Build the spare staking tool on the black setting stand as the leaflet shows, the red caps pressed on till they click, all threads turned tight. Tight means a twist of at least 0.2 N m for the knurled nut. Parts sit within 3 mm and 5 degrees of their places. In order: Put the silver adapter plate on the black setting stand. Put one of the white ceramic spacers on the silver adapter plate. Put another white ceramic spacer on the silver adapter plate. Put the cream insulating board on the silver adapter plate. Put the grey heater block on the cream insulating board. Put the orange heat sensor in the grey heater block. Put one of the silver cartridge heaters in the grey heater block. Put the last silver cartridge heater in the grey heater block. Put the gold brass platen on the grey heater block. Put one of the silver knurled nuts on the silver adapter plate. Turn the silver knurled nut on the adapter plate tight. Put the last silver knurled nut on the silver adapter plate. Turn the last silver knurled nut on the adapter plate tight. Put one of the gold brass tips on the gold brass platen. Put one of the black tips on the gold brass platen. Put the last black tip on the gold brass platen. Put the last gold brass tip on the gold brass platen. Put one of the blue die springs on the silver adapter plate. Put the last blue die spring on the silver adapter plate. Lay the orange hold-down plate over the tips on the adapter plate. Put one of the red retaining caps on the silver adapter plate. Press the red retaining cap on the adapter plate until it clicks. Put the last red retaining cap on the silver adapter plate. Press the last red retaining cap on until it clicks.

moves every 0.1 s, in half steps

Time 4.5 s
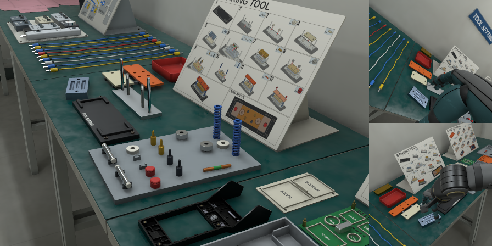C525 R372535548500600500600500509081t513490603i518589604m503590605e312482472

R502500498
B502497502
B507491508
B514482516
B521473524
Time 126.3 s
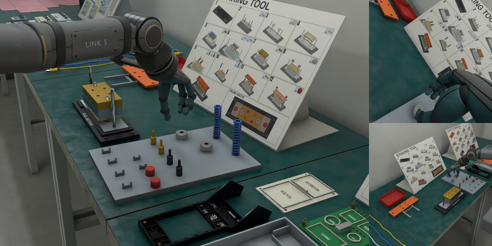C525 R495595458499600501565500576032t513518604i518561605m503563605e422540384

R520544489t500497501
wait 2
R500500500
hold
R500500500
R502506501
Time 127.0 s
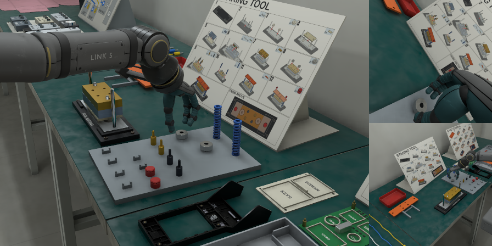C525 R496599457499600500564501577036t513515605i518564605m503563605e423543385

R504518501501500498500e499516502
R504526501
R504530501
R502524501
hold
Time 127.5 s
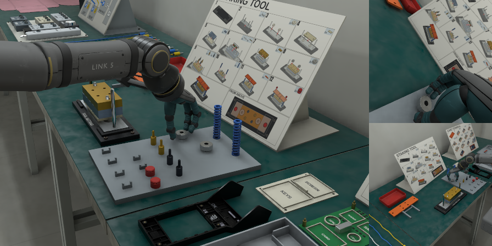C525 R497604457500600500564500577036t513515605i518564605m503563605e423546386

hold
Rt500501500
Rt500506500i500496500m500495500
hold
Rt500505500i500496500m500495500
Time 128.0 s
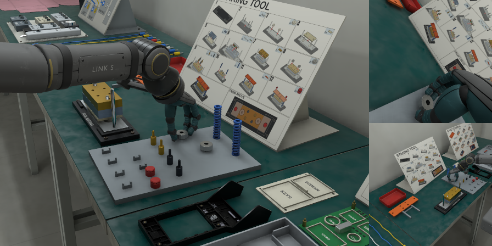C525 R497605457500600500564500577027t513520605i518560605m503559605e423546386

Rt500505500i500496500m500495500
Rt500504500i500496500m500495500
Rt500504500i500496500m500495500
Rt500499500i500496500m500500499
Rt500502499i500499500m500499499
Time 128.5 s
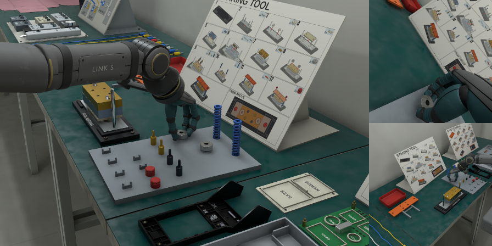C525 R497605457500600500564500577021t513522605i518556605m503556605e423546386

Rt500507498i500498499m500498499
Rt501511497i500496499m500497499
Rt500508498i500497499m500497500
hold
Ri500496499
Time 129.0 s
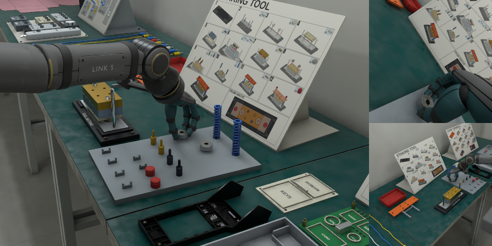C525 R497605457500600500564500577019t513524604i518557605m503555606e423546386

hold
hold
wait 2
R499500502
hold
hold
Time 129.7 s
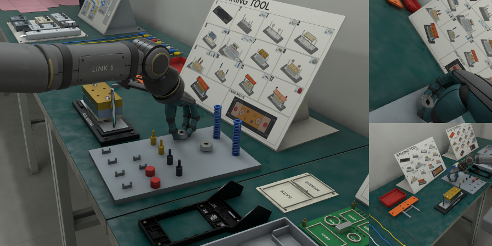C525 R497605457500600500564500577019t513524604i518557605m503555606e423546386

hold
R491480508
R479458517
R453442534e490472485
R426438554
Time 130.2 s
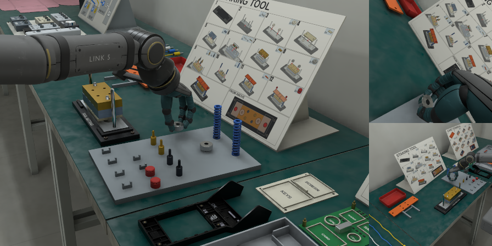C525 R494599459500600500564500577019t513524604i518557605m503555606e422543384

R405444568502500501500t501507499i499495499m500496499
R397450576t501508498i499494499m501496498e496462493
R392456579t501509498e502470501
R390460579t501510497e508474509
R390462579e515476519
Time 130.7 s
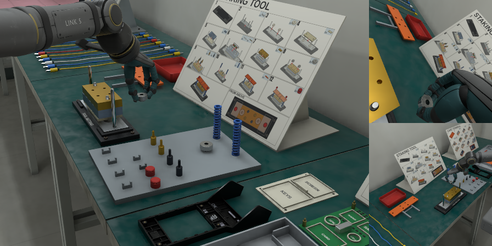C525 R472589475501600500564499577019t513524604i517556605m504555605e421535383

R390464579e523476529
R389470580e529482536
R394478578e535488545
R410496566e533496543
R434512548e527504537
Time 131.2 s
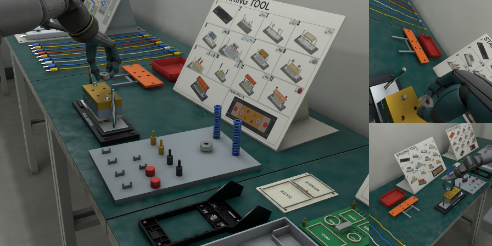C525 R450583491501600500564499577019t513524604i517556605m504555605e427532390

R463516529
hold
Rt500506499i500496499m500497499
hold
R500498500
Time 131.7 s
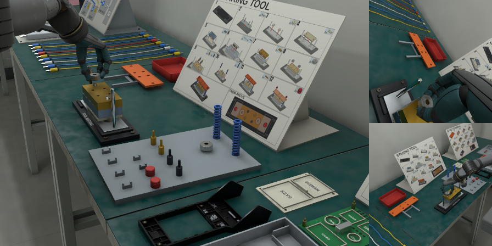C525 R445586494500600501564499577019t513524604i518556605m504555605e429533394

hold
R501502498
R501506496
R502510494498500501500
R501510496
